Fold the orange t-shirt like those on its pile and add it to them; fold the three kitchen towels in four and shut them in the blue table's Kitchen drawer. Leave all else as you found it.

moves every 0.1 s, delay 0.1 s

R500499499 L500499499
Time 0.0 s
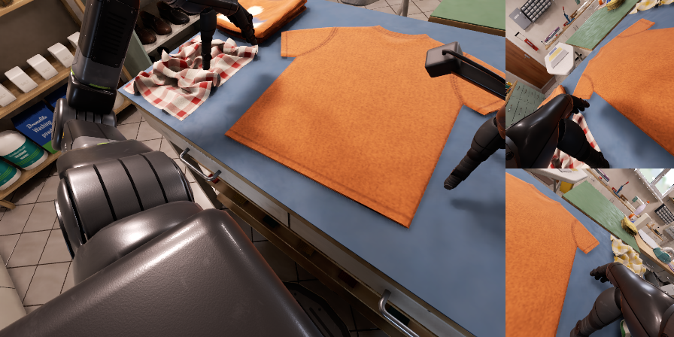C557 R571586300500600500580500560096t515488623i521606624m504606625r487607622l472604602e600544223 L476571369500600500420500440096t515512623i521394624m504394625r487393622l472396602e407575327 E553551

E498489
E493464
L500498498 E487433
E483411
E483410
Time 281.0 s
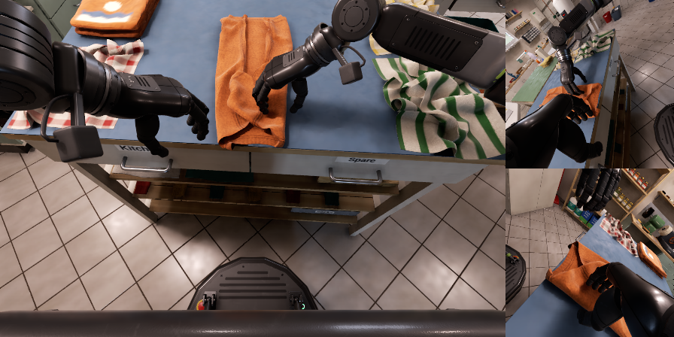C562 R514604342500600500400500504047t515516624i521578625m504578625r487578622l472581609e600555299 L469583306500600500418500443050t515486624i522420625m504421626r487421622l472419610e373544274 E500556

Rt500502500i500499500m500499500r501496500l500495500
Rt500507500i500497500m500498500r501495500l500494500
Rt500504500i500496500m500496500r500497500l500497500
Rt500504500i500498500m500498500r500496500l500497500
Rt500499500i500499500m500498500r500501500l500501500
Rt500502500i500499500r500496500l500496500
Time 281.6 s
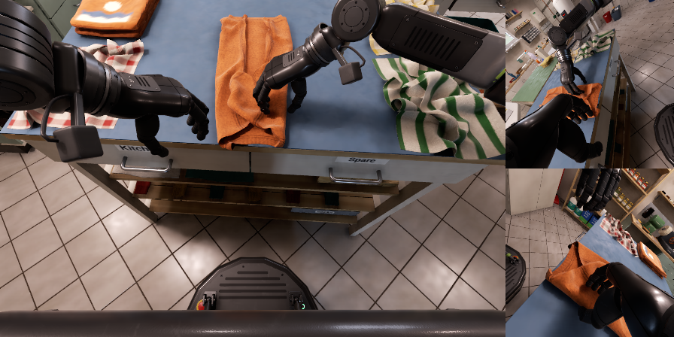C562 R514604342500600500400500504039t515521624i521574625m504575625r488573622l472575609e600555299 L469583306500600500418500443050t515486624i522420625m504421626r487421622l472419610e373544274 E500556

Rt500507499i500496500m500498500
Rt499500500i499500500m500499500r500498500l500498500
Rt500503500i500498500m500498500r500497500l500497500
Rt500497501m500498500r500502500l500502500
Rt500499500i501500500m500499500r500499500l500499500
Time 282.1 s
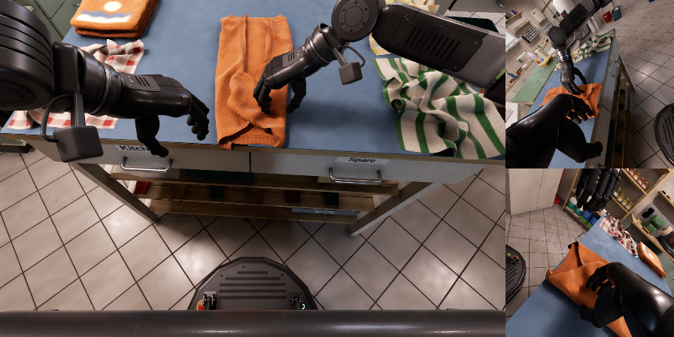C562 R514604342500600500400500504034t515523624i521572625m504573625r488570622l472573609e600555299 L469583306500600500418500443050t515486624i522420625m504421626r487421622l472419610e373544274 E500556

Rt500504500i500498500m500498500r500497500l501497500
Rt501509498i499496499m500497499
hold
Rt500507499i500496500m500497500r500498500l500498500
hold
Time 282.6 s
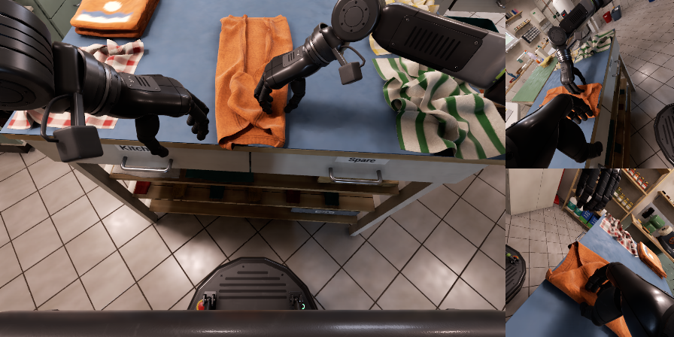C562 R514604342500600500400500504023t516531623i521568624m504570625r488567622l473569609e600555299 L469583306500600500418500443050t515486624i522420625m504421626r487421622l472419610e373544274 E500556

Ri500498500m500498500r500498500l500498500
Rt500503499i500497499m500497499r500497500l500497500
Rl500497500
Ri500498500m500498500
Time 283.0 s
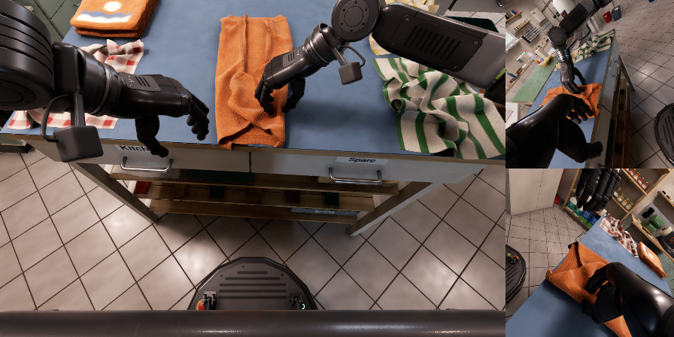C562 R514604342500600500400500504017t515534623i521565624m504567625r488564622l473566609e600555299 L469583306500600500418500443050t515486624i522420625m504421626r487421622l472419610e373544274 E500556

Rt500501500
hold
Rt500501500i500499500m500499500r500499500l500499500
Ri500498500m500498500r500498500
Rt500502500l500498500
hold
Rt500502500i500499500m500498500r500499500
Ri500499500r500499500l500499500
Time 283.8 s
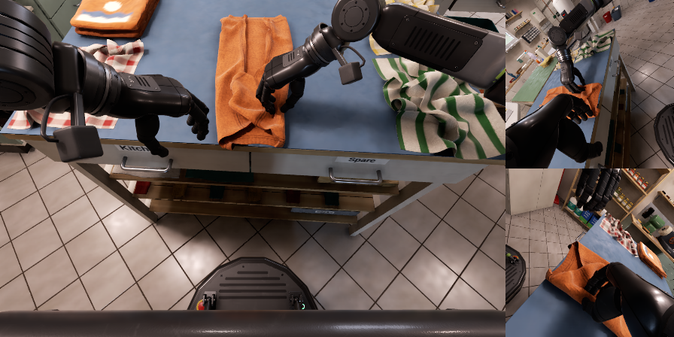C562 R514604342500600500400500504009t516538622i521561625m504563625r488560622l472562609e600555299 L469583306500600500418500443050t515486624i522420625m504421626r487421622l472419610e373544274 E500556

Ri500498500r500498500l500499500
Rt500502500m500498500l500498500
Ri500498500
Rr500499500
Rt500502500i500498500m500498500r500498500l500498500
hold
Rt500502500r500498500
Ri500498499m500498499r500498500l500498500
Rt500502499
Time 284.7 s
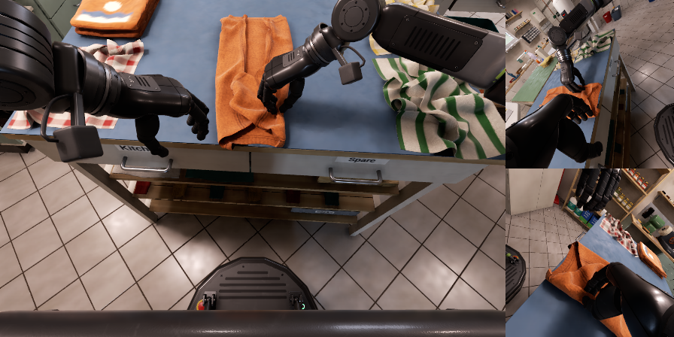C562 R514604342500600500400500504003t516540623i521558624m504560625r488556622l472558609e600555299 L469583306500600500418500443050t515486624i522420625m504421626r487421622l472419610e373544274 E500556

Rt500503499
Ri500498500
Rm500499500
R501499500
Rr500499500
Rm500498500l500499500
hold
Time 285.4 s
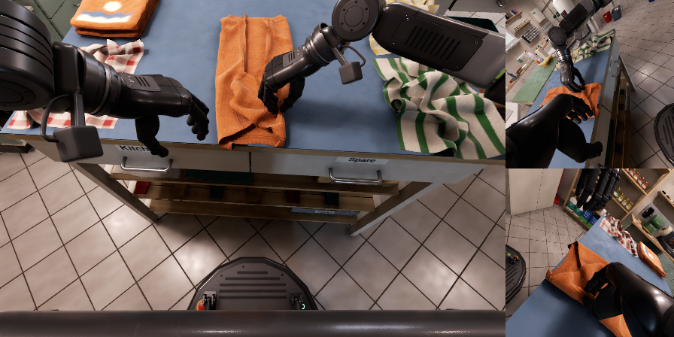C562 R514604342500600500400500504002t516541623i521558625m504559625r488555622l472557609e600555299 L469583306500600500418500443050t515486624i522420625m504421626r487421622l472419610e373544274 E500556

hold
Ri500497499
R502499498500500501500
R505498498500500503500
R508497498501500505500
R509497498501500506500
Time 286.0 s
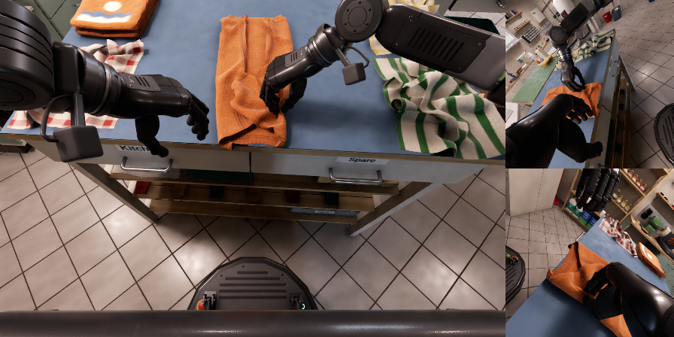C562 R515604342497600500400497504002t516541623i521557625m504559625r488555622l472556609e602556297 L469583306500600500418500443050t515486624i522420625m504421626r487421622l472419610e373544274 E500556

R509497497500500505500
R508498497499500505500
R508498498500500505500
R508499498500500505500
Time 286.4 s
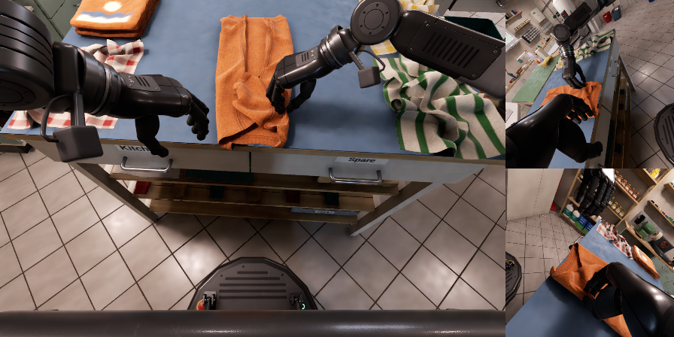C562 R518603341490599500401490504002t516541623i521557625m504559625r488555622l472556609e606558294 L469583306500600500418500443050t515486624i522420625m504421626r487421622l472419610e373544274 E500556

R508499498500500506500
R507499497500500506500
R508500497500500506500
R508501497500500506500
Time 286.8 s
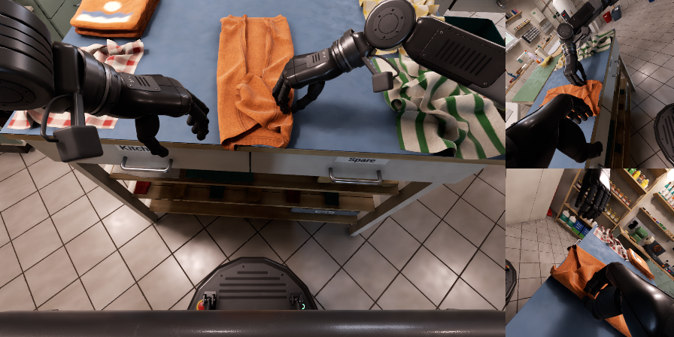C562 R521603341482598500402482504002t516541623i521557625m504559625r488555622l472556609e610561290 L469583306500600500418500443050t515486624i522420625m504421626r487421622l472419610e373544274 E500556

R508501498500500507500
R508501498500500507500
R508502498500500506500
R508502498500500506500
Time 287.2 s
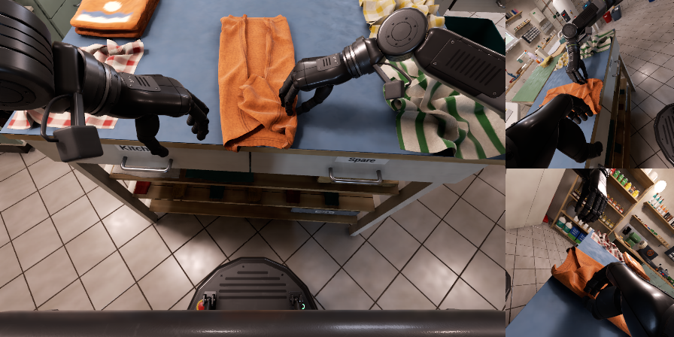C562 R523604340473596500404473504002t516541623i521557625m504559625r488555622l472556609e613564287 L469583306500600500418500443050t515486624i522420625m504421626r487421622l472419610e373544274 E500556

R506502498500500505500
Re503500496
hold
hold
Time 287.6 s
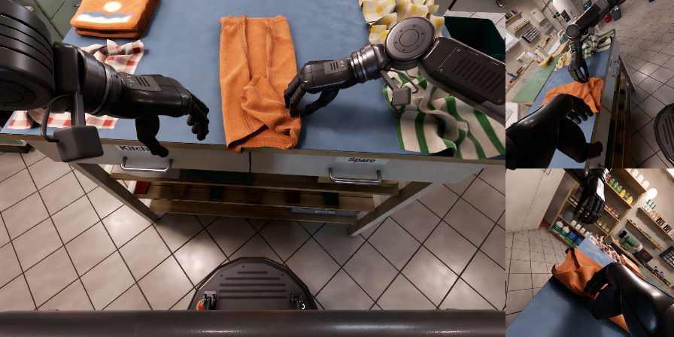C562 R525605340469595500405469504002t516541623i521557625m504559625r488555622l472556609e614566285 L469584306500600500418500443050t515486624i522420625m504421626r487421622l472419610e373544274 E500556

hold
hold
hold
L507504508501497499500t500499500i499501500
L514508516502494498500i499500500r500501500l500501500
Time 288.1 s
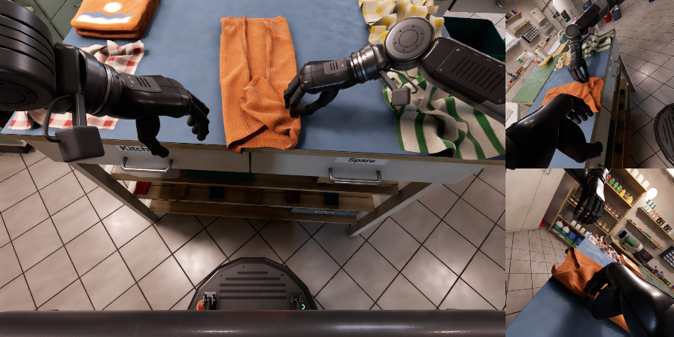C562 R525605340469595500405469504002t516541623i521557625m504559625r488555622l472556609e614566285 L470584307500600501419501442050t515486624i521421625m504421626r487421622l472419610e374545275 E500556

L518512521503492497500t500495500i500503500m500502500
L517512520503491497500t500498500i500502500r500502500
L515512517503491497500t500496500i500502500l500501500
L514511515503492497500t500501500
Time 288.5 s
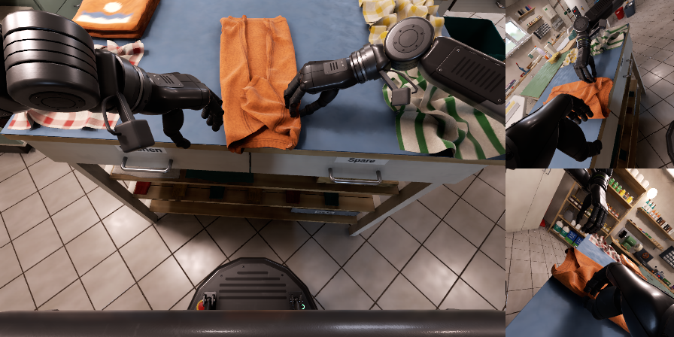C562 R524605340469595500405469504002t516541623i521557625m504559625r488555622l472556609e614566285 L477589315504600504426505433045t515482624i521423625m504423626r487422622l472420610e379548282 E500556

R500499498 L512511513503492497500t500501500i500501500m500501500l500501500
L510512510503492497500t500501500
L509513508
L508513507
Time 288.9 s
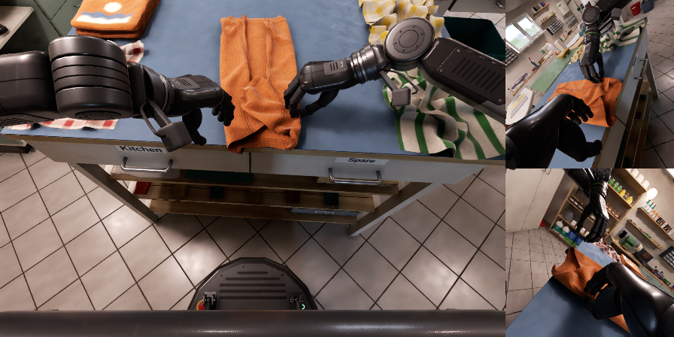C562 R525605340469595500405469504002t516541623i521557625m504559625r488555622l472556609e614566285 L481594320507599507433510426044t515483624i521424625m504424625r487423622l472420610e383552287 E500556

L508512506
L507512505
L505512503
L503511502
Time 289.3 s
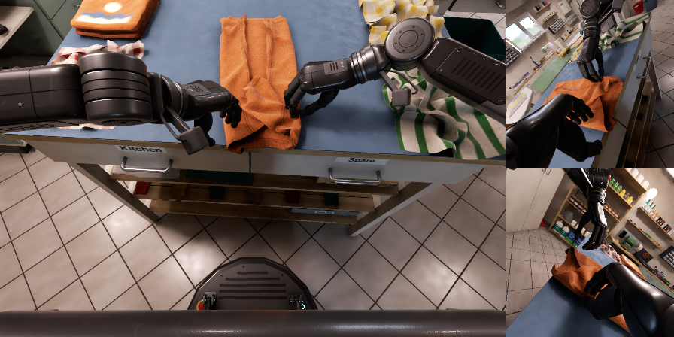C562 R525605340469595500405469504002t516541623i521557625m504559625r488555622l472556609e614566285 L484599322507599508433510426044t515483624i521424625m504424625r487423622l472420610e385555289 E500556

L501510501
L501509500e501503501
L501509499
L500508500
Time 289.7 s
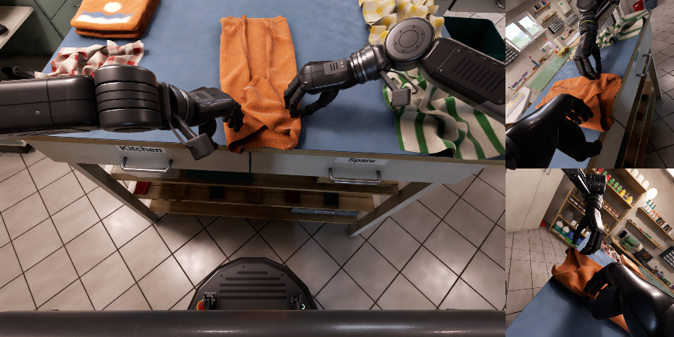C562 R525605340469595500405469504002t516541623i521557625m504559625r488555622l472556609e614566285 L484603323507599508433510426044t515483624i521424625m504424625r487423622l472420610e386557289 E500556

L500507500
L500506499
L500504499
L500503499
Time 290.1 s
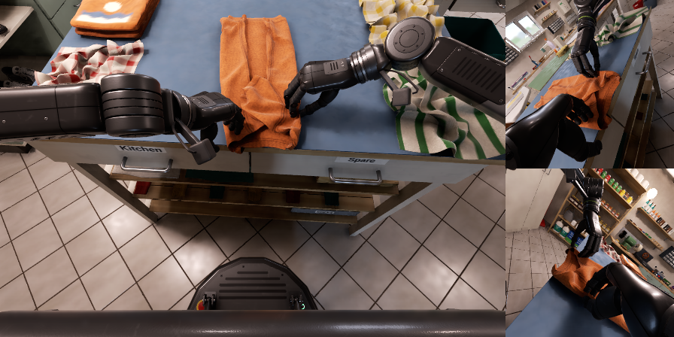C562 R525605340469595500405469504002t516541623i521557625m504559625r488555622l472556609e614566285 L485606323507599508433511426044t515483624i521424625m504424625r487423622l472421610e386558289 E500556

hold
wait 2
Lt500498500i500501500m500501500r500505500l501504500
Lt501493499i500504499m500502499r500507500l501507500
Lt501500500i500501500m500501500r500504500l500503500
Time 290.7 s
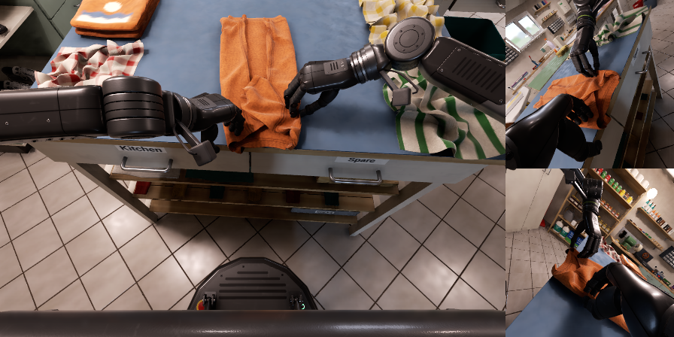C562 R525605340469595500405469504002t516541623i521557625m504559625r488555622l472556609e614566285 L485606323507599508433511426043t515482624i521424625m504424625r487425622l473423610e386559289 E500556

L500500500t500496500i500502500m500502500r500504500l500504500
L501500500t499500500r500501500l500501500
L501499500t500499500i500501500m500501500r500502500l500503500
L501499501t500495500i500503500m500501500r500502500l500502500
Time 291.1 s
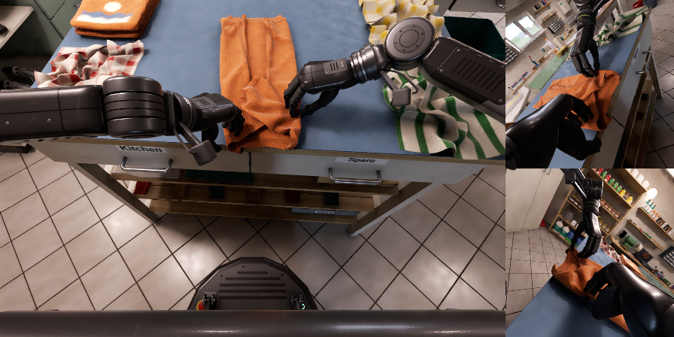C562 R525605340469595500405469504002t516541623i521557625m504559625r488555622l472556609e614566285 L485606323507599508433511426037t515479624i521427625m504426625r487429622l473427610e386559290 E500556

L501499501t500497500i500504500m500504500r500501500l500501500
L502500501t500496500i500504500m500504500r500503500l500502500
L502499501i500504500m500504500
L502500501t500496500i500504500m500504500r500503500l500503500
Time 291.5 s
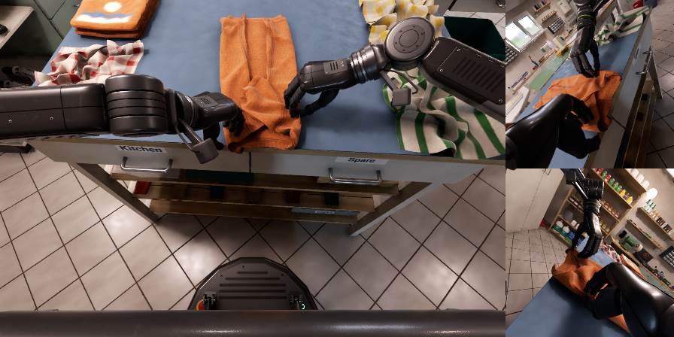C562 R525605340469595500405469504002t516541623i521557625m504559625r488555622l472556609e614566285 L486606324507599508433511426030t515475624i521431625m504430625r487431622l472429610e387559290 E500556

L502499501t500501500i500499500m500499500r500503500l500504500
L502500501t500496499i500502500m500501500r500504500l500504500
L502499501t500499500m500501500r500502500
L502499501t500497500i500504500m500504500r500503500l500503500
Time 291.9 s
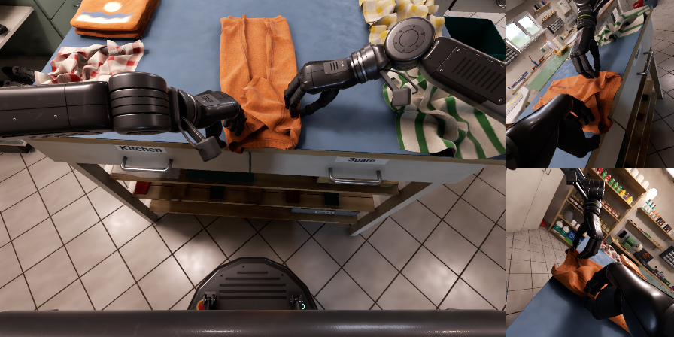C562 R525605340469595500405469504002t516541623i521557625m504559625r488555622l472556609e614566285 L486606325507599508433511426025t515473624i521433625m504432625r487435622l472434610e388559291 E500556

L502499502t500502500i500504500
L502500502i500504500m500504500r500504500l500503500
Li500504500m500504500
L501500501i500504501m500503501r500503500l500503500
